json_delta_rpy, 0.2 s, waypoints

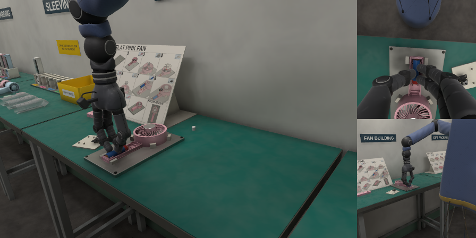R 616 -97 46, -2 0 -100, 17 98 0, 0, tips 0 -12 176, 15 10 178, -15 10 178. Base. Camera 148 -634 376, 77 52 -36, 54 -84 -7

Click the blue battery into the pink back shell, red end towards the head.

{"arm": {"position": {"x": 0.2, "y": -0.8, "z": 8.9}, "rotation": {"roll": -0.1, "pitch": 0.0, "yaw": 0.0}, "thumb": {"thumb_x": 0.0, "thumb_y": -0.9, "thumb_z": -0.6}, "index": {"index_x": 0.0, "index_y": 1.4, "index_z": -0.1}, "middle": {"middle_x": 0.0, "middle_y": 0.4, "middle_z": -0.1}}, "base": {"forward": 0.0, "left": -0.1, "turn_left": 0.0}}
